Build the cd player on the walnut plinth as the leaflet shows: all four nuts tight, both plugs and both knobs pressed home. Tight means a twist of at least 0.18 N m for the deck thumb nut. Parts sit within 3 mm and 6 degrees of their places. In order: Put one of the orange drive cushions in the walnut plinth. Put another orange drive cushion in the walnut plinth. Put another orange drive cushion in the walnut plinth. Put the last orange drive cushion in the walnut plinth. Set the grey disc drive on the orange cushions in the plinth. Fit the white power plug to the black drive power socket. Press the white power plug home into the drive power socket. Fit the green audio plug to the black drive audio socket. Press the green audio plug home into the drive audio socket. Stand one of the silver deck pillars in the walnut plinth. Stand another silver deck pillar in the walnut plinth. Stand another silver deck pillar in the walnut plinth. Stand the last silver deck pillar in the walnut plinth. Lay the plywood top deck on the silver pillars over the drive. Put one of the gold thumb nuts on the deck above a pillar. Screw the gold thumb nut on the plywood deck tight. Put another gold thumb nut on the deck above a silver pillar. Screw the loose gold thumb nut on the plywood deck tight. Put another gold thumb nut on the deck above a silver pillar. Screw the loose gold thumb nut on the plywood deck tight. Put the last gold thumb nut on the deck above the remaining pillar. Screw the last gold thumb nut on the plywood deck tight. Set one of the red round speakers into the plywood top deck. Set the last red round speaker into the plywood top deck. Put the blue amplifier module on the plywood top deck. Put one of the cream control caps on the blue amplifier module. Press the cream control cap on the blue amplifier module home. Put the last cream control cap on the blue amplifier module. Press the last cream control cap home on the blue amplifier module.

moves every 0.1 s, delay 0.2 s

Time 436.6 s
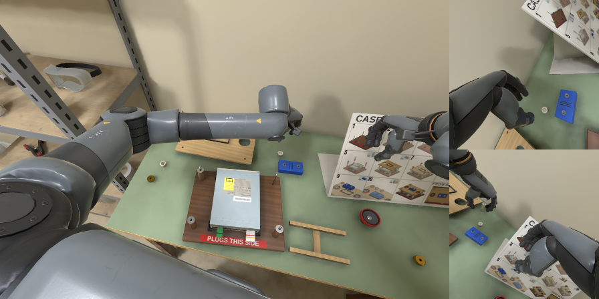C553 R595603330500600499511501599030t517524623i526570624m506570625r487540567e627546222 L551633368499600503425502434037t517481623i526427624m506426625r487460567e446582324

L500501501 B500500500
L500506510499500500500
L498512521
L492511531499497500500
L485509538498492500500
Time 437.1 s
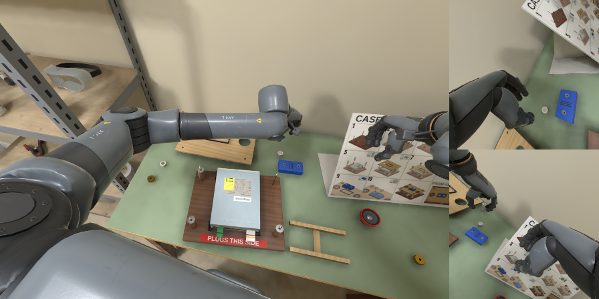C553 R595603330500600499511501599030t517524623i526570624m506570625r487540567e628546222 L551634369499600503425501434037t517481623i526427624m506426625r487460567e447583324

L480510539498488499500
L479514535499487499500
L484520525500490500500
L492523514501494500500
L496517506
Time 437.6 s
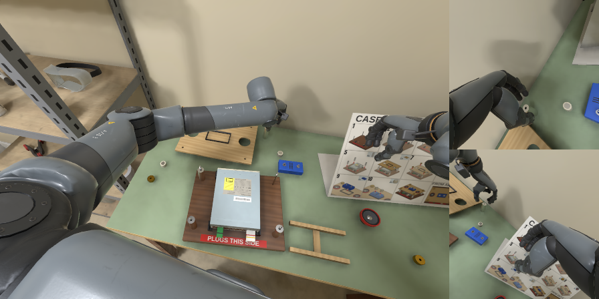C553 R595603330500600499511501599030t517524623i526570624m506570625r487540567e628546222 L543640388500600499436500423037t517481623i526427624m506426625r487460567e450583324

L499508501
hold
hold
hold
hold
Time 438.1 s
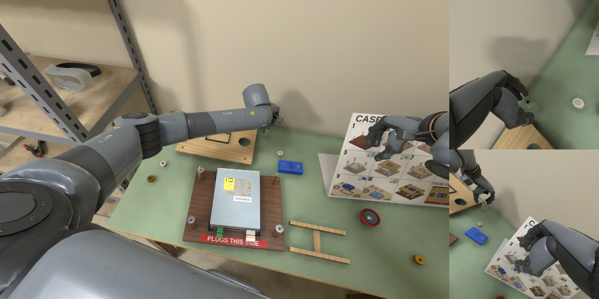C553 R595603330500600499511501599030t517524623i526570624m506570625r487540567e628546222 L541647392500600500440500420037t517481623i526427624m506426625r487460567e452585323

hold
L499499500
hold
L499499500
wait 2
L504506505
L508513510
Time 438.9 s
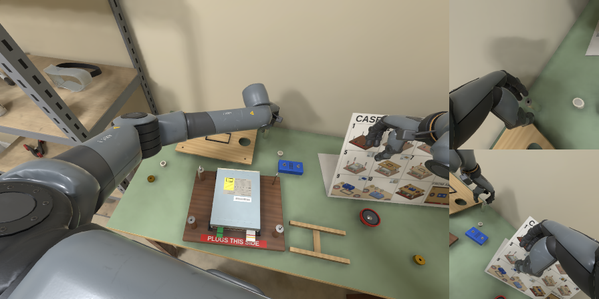C553 R595603330500600499511501599030t517524623i526570624m506570625r487540567e628546222 L541647392500600500440500420037t517481623i526427624m506426625r487460567e451585323

L507518507
L503521503
L500521500
L499517499
L499510499
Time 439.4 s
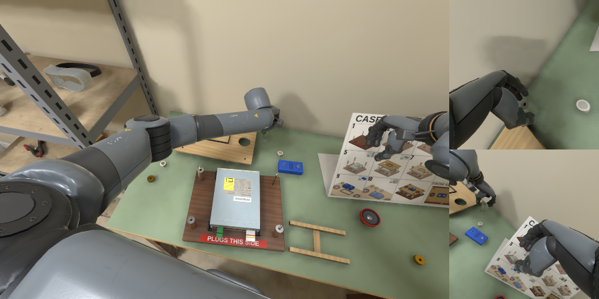C553 R595603330500600499511501599030t517524623i526570624m506570625r487540567e627546222 L543654395500600500440500420037t517481623i526427624m506426625r487460567e458587321

R500500500
hold
L500500500
Lt500498500i500501500m500503500
L500501500t500495500i500504500m500505500
hold
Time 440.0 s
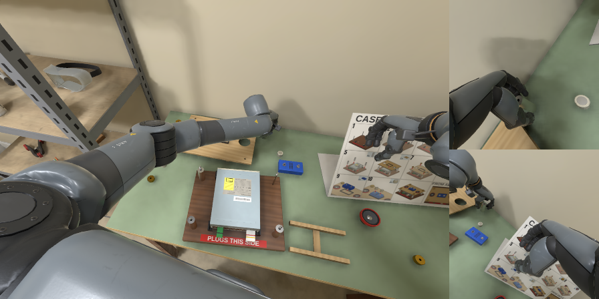C553 R595603330500600499511501599030t517524623i526570624m506570625r487540567e628546222 L543659395500600500440500420037t517481623i526427624m506426625r487460567e460589320

Lt500496500i500504500m500505500
Lt500497500i500504500m500505500
L500500500t500497500m500505500
Lt500497500i500504500m500505500
Lt500496500i500504500m500505500
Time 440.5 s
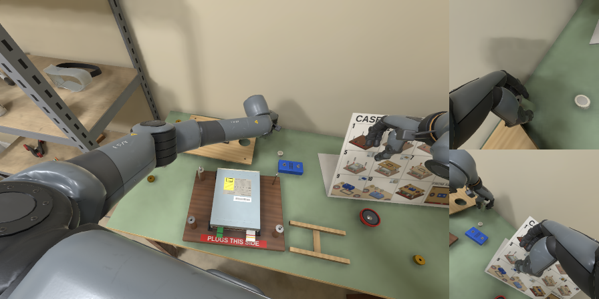C553 R595603330500600499511501599030t517524623i526570624m506570625r487540567e628546222 L543659395500600500440500420025t517475623i525432624m506434625r487460567e460589320

Lt500496500m500505500
Lt500496500i500504500m500505500
Lt500496500i500504500m500505500
Lt500501500m500500499
L500501500t500495499i500501500m500503499
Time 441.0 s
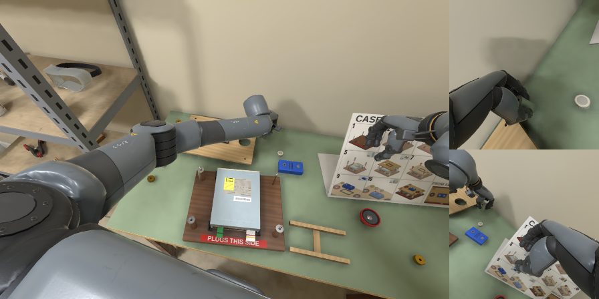C553 R595603330500600499511501599030t517524623i526570624m506570625r487540567e628546222 L543659395500600500440500420015t517471624i525437624m506440625r487460567e460589320

L500501500t501485495i500505498m500507496r500500498
Lt503476492i499509497m500511495r500500497
L500498499t502482494i499507497m500508496e497496503
L500487493i499508497m500509496r500500497
L500475486500501500500r500500497
